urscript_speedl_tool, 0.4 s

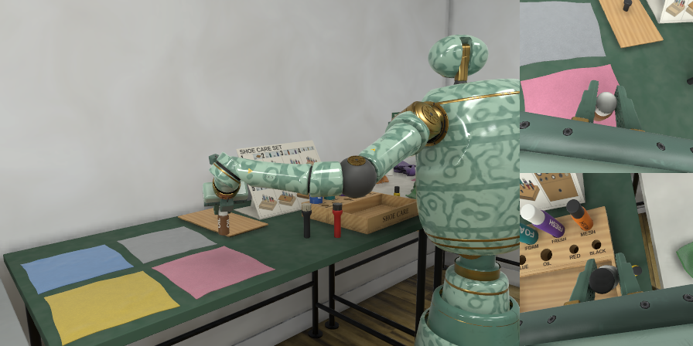R 507 277 1665, -36 83 42, 76 0 65, 27. L -114 300 1115, -17 65 74, 98 0 22, 23. Base. Camera 466, -1 18 98, 100 3 0

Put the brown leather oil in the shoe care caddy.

speedl(in_tool([0.011, -0.122, 0.034, 0.02, -0.02, 0.01]), a=5) # right
rq_move(203) # right
speedl(in_tool([0.000, 0.000, 0.000, 0.00, 0.00, 0.00]), a=5) # left
rq_move(211) # left
set_base([0.000, 0.000, 0.000])
